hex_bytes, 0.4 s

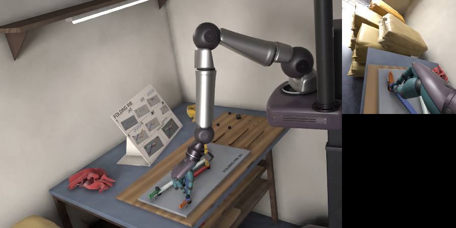R -98 832 1212, 0 100 0, -96 0 -29, 0, tips 15 37 125, 17 51 125, 6 44 71, -10 41 63, -21 39 58. Base. Camera 1661, -7 38 92, 98 18 0

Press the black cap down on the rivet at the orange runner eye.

7F780579D7F3800803FCC7FA79A80E7F684082280080080F8017FF811800800800800800800
